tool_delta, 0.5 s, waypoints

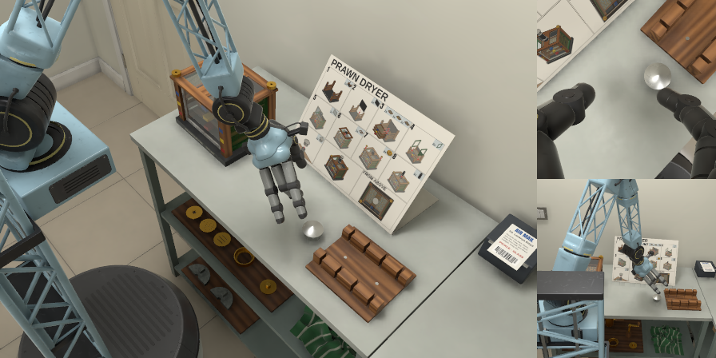R 71 905 831, 52 85 0, -13 8 -99, 68, tips 0 -47 175, 30 124 157, 0 44 178, -30 122 159. Camera 1066, 0 74 67, 100 0 0

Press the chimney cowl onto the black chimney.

R498559586478504520501t500500500i500499500m500500500r500503497
